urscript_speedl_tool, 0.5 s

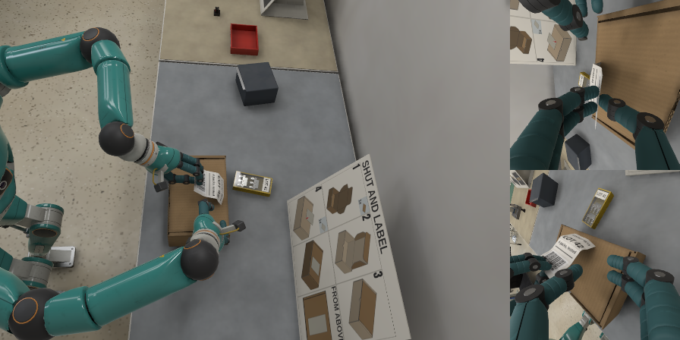R 23 903 414, 12 71 70, 45 59 -67, 31, tips 0 -25 146, 12 23 146, -12 23 147. L -27 889 513, 70 71 6, -70 71 -6, 0, tips 0 12 144, 12 -3 146, -12 -4 146. Base. Camera 1045, 11 85 52, 99 -13 0

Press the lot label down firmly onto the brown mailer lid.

speedl(in_tool([0.027, -0.092, 0.112, -0.01, 0.00, -0.01]), a=5) # right
rq_move(193) # right
set_thumb([0.000, 0.000, 0.000]) # right
set_index([0.000, 0.000, 0.000]) # right
set_middle([0.000, 0.000, 0.000]) # right
speedl(in_tool([0.000, 0.066, 0.011, 0.00, 0.00, 0.00]), a=5) # left
rq_move(255) # left
set_thumb([0.000, 0.000, 0.000]) # left
set_index([0.000, 0.000, 0.000]) # left
set_middle([0.000, 0.000, 0.000]) # left
set_base([0.000, 0.000, 0.000])
